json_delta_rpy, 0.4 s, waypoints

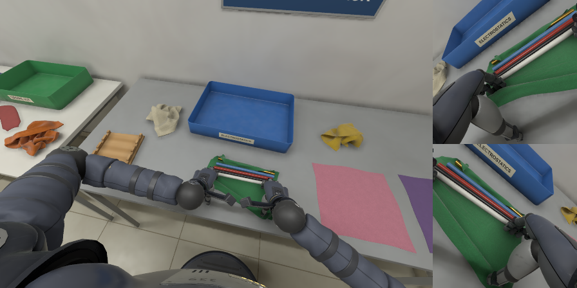R 382 -116 15, 3 4 -100, 100 -4 3, 87, tips 15 -6 124, 21 96 126, 4 97 125, -13 97 122, -27 96 107. L 390 79 14, 2 -5 -100, -100 5 -3, 90, tips 15 6 125, 21 -96 125, 4 -101 125, -13 -97 122, -28 -97 106. Base. Head 10 52. Camera 123 13 641, 61 11 -79, 17 -98 0

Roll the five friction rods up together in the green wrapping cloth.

{"right": {"position": {"x": -1.2, "y": -0.5, "z": -3.2}, "rotation": {"roll": -0.2, "pitch": -0.2, "yaw": 0.0}, "grip": 0.89, "thumb": {"thumb_x": -1.1, "thumb_y": 2.0, "thumb_z": 0.7}, "index": {"index_x": -0.1, "index_y": 0.4, "index_z": 0.0}, "middle": {"middle_x": 0.0, "middle_y": -0.1, "middle_z": 0.0}, "ring": {"ring_x": 0.1, "ring_y": 0.6, "ring_z": 0.4}, "little": {"little_x": -0.2, "little_y": 1.8, "little_z": -0.3}}, "left": {"position": {"x": -0.8, "y": 0.9, "z": -3.3}, "rotation": {"roll": 0.0, "pitch": 0.1, "yaw": 0.1}, "grip": 0.58, "thumb": {"thumb_x": 1.0, "thumb_y": -25.1, "thumb_z": 1.0}, "index": {"index_x": -1.0, "index_y": 11.6, "index_z": 1.0}, "middle": {"middle_x": 0.1, "middle_y": 7.5, "middle_z": 0.8}, "ring": {"ring_x": 0.0, "ring_y": 4.0, "ring_z": 0.0}, "little": {"little_x": 0.0, "little_y": 3.0, "little_z": 1.0}}, "base": {"forward": 0.1, "left": 0.0, "turn_left": 0.0}, "head": {"pan": 0.1, "tilt": 0.0}}
